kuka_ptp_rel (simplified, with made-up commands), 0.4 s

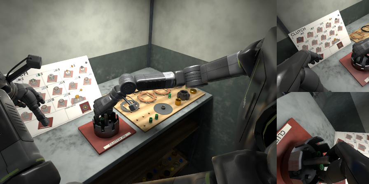R joints 49 27 -60 78 48 -47 -24, 586 -100 808, 32 -16 -94, 49 87 2, 6, tips 16 32 124, 16 61 126, 7 45 63, -10 43 56, -22 41 51. L joints 57 20 -20 75 57 -89 0, 593 148 1014, -17 -30 -94, -87 49 0, 96, tips 15 12 123, 21 -106 124, 4 -106 125, -13 -107 122, -28 -104 102. Torso joints 323. Base. Camera 132 371 1349, 41 -74 -52, -87 -50 2

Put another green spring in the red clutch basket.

R: GRIP(11.2)
R: SET_thumb({thumb_x 0.1, thumb_y -4.7, thumb_z 0.2})
R: SET_index({index_x -0.1, index_y 3.7, index_z 0.3})
